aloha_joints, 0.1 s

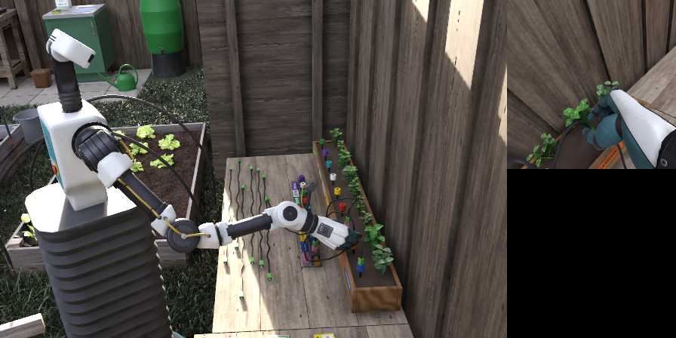R joints 25 33 67 -6 -37 110, 616 -581 161, 84 9 -53, 11 -99 0, 8, tips 15 30 124, 15 63 125, 7 43 74, -10 40 66, -21 39 60. Torso joints 420. Base. Camera -248 -1540 1066, 43 77 -47, 86 -51 -6
[0.429, 0.580, 1.163, -0.107, -0.644, 1.916, 0.08, 0.015, 0.030, 0.124, 0.015, 0.063, 0.125, 0.007, 0.043, 0.074, -0.010, 0.040, 0.066, -0.021, 0.039, 0.060, 0.420, 0.000, 0.000, 0.000]

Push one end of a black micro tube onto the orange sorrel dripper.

[0.426, 0.578, 1.169, -0.113, -0.647, 1.920, 0.07, 0.015, 0.032, 0.124, 0.015, 0.061, 0.125, 0.006, 0.044, 0.075, -0.010, 0.040, 0.066, -0.021, 0.039, 0.060, 0.420, 0.000, 0.000, 0.000]
